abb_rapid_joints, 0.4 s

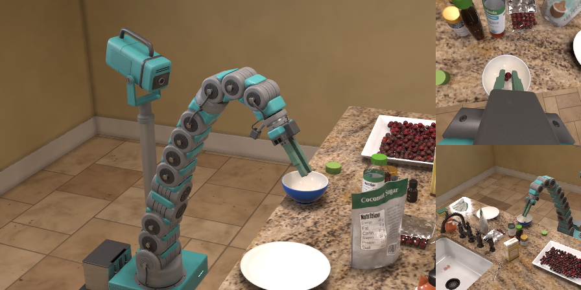R joints 6 7 2 4 -6 36 0, 591 -112 1009, 57 -13 -81, -21 -98 1, 15. Torso joints 193. Camera 1017 -1614 1755, -38 84 -40, 92 40 -3
MoveAbsJ [5.7,6.6,1.7,4.0,-6.3,36.0,-0.1], vmax, fine, tool0;
g_MoveTo 14.6;
Set_torso [193.4];

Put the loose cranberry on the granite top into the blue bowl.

MoveAbsJ [5.7,6.0,1.8,5.4,-6.3,34.8,0.3], vmax, fine, tool0;
g_MoveTo 12.8;
